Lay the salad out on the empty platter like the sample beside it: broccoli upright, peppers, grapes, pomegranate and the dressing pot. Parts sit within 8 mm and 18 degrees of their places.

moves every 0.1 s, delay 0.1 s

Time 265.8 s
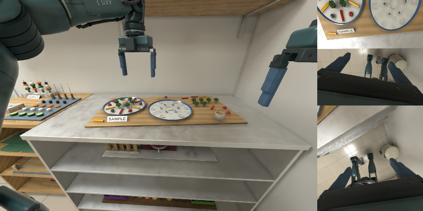C526 R570523296500600501596500472110e606487233 L481520357500600500596500472110e438489300 E516526

hold
R500497500 L500497500
R500491500e500491500 L500491500e500491500
R500483500e500482500 L500483500e500482500
R500477500e500478500 L500477500e501478500
R500475500e499478500 L500475500e502479500
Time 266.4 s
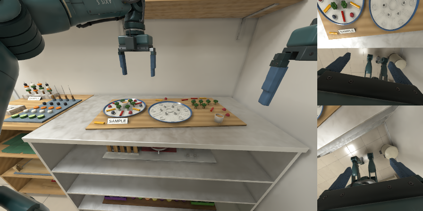C526 R570522296500600501596500472110e606488233 L481519357500600500596500472110e439490300 E516526

R500477500e499479500 L500477500e501479500
R500479500e500480500 L500480500e500480500
R500482500e501481500 L500482500e499480500
R500488500e502483500 L500488500e496482500
hold
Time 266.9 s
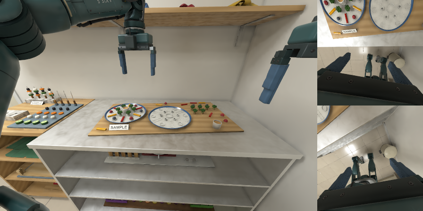C526 R570522296500600501596500472110e606488233 L481518357500600500596500472110e439490300 E516526

hold
hold
hold
hold
B500499503
R500500500 B502497512
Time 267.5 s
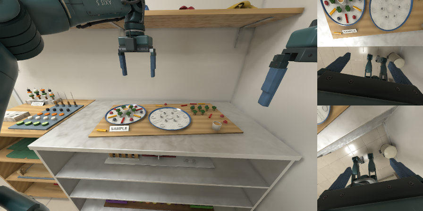C526 R570523296500600501596500472110e606487233 L481520357500600500596500472110e438489300 E516526

B505494522
B505493523
B503496513
hold
B500500501
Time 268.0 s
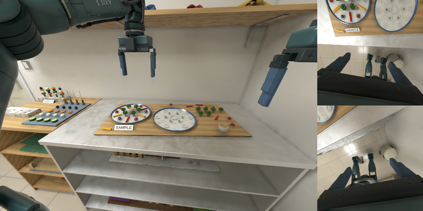C526 R570523296500600501596500472110e606487233 L481520357500600500596500472110e438489300 E516526

B500499503
B501499505
B501498507
B501498508
B502497509
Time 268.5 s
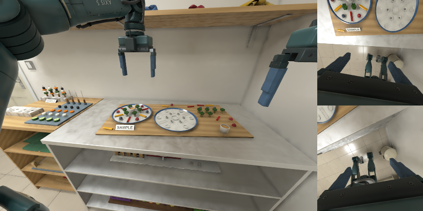C526 R570523296500600501596500472110e606487233 L481520357500600500596500472110e438489300 E516526

B502497511
B503497512
B503497513
B503496514
B502496515
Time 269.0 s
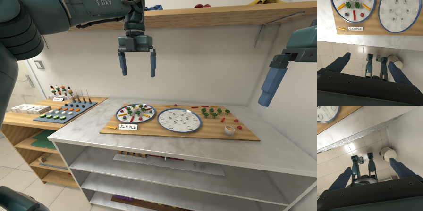C526 R570523296500600501596500472110e606487233 L481520357500600500596500472110e438489300 E516526

B503496515
B503495516
B503495517
B503495517
B504495517
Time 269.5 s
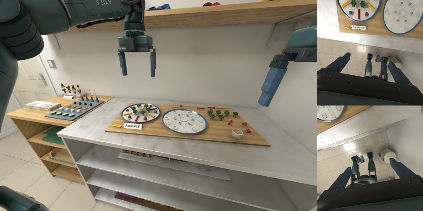C526 R570523296500600501596500472110e606487233 L481520357500600500596500472110e438489300 E516526

B504495517
B503496518
B503496518
B503495517
B503495516
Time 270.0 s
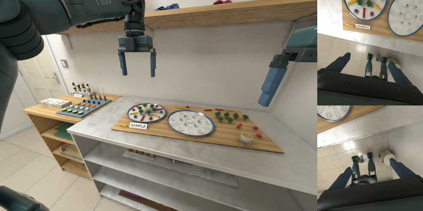C526 R570523296500600501596500472110e606487233 L481520357500600500596500472110e438489300 E516526

B503495516
B503496515
B503496514
B503496514
B503497513
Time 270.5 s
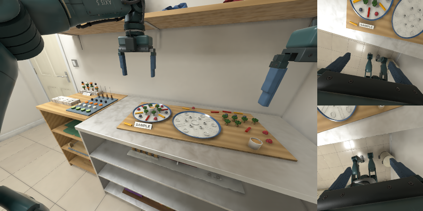C526 R570523296500600501596500472110e606487233 L481520357500600500596500472110e438489300 E516526

B502497512
B502497510
B502497509
B502498508
B501498506
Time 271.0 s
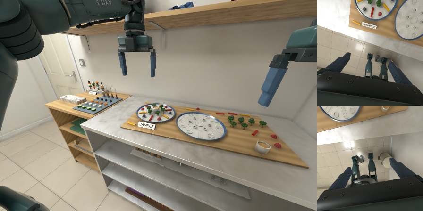C526 R570523296500600501596500472110e606487233 L481520357500600500596500472110e438489300 E516526

B501499505
hold
B500500502
hold
hold
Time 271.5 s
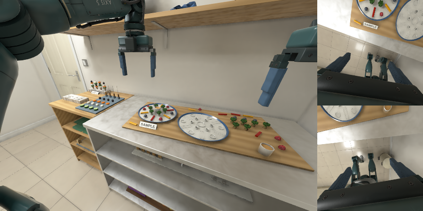C526 R570523296500600501596500472110e606487233 L481520357500600500596500472110e438489300 E516526

hold
hold
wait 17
B501500503
B502499507
B503498511
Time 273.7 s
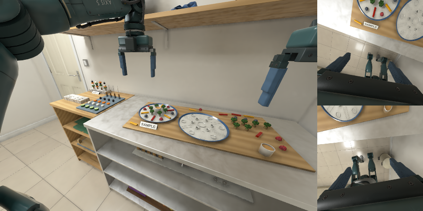C526 R570523296500600501596500472110e606487233 L481519357500600500596500472110e438489300 E516526

B503498512
B503498511
B502499507
hold
hold
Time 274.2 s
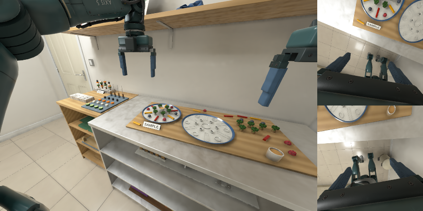C526 R570523296500600501596500472110e606487233 L481520357500600500596500472110e438489300 E516526

hold
hold
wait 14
E493500
E470499
E439498
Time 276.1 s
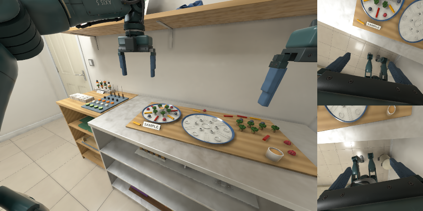C526 R570523296500600501596500473110e606487234 L480520357500600500596500472110e438489299 E516526

E414497
E408497
E424497
hold
hold
